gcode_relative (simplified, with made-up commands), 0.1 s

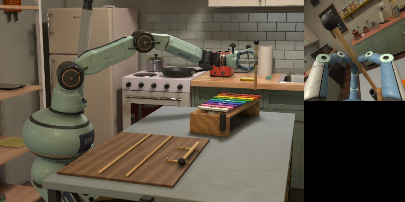R 784 383 272, 100 1 0, 1 -50 -87, 14, tips 0 -15 132, 14 9 132, -12 7 132. Base. Camera 992 -1820 483, -32 93 -19, 95 32 -1

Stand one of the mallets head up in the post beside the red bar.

G91 G1 X0.0 Y0.0 Z0.0 A0.0 B0.0 C0.0 S0.1
M100 (base) 0.3 8.0 0.0
